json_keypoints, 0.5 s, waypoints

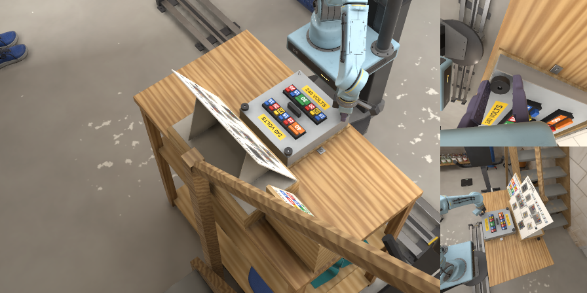R 368 403 84, 1 1 -100, 77 64 1, 36. Base. Camera 1253 1090 1613, -27 -47 -84, -81 59 -6
{"arm": {"points": [367.0, 401.9, 203.9, 346.5, 384.8, 83.6, 389.5, 420.7, 84.2]}, "base": [0.0, 0.0, 0.000]}

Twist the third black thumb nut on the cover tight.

{"arm": {"points": [349.0, 407.9, 203.9, 358.1, 381.7, 83.9, 341.7, 435.3, 84.0]}, "base": [0.0, -0.1, 0.000]}
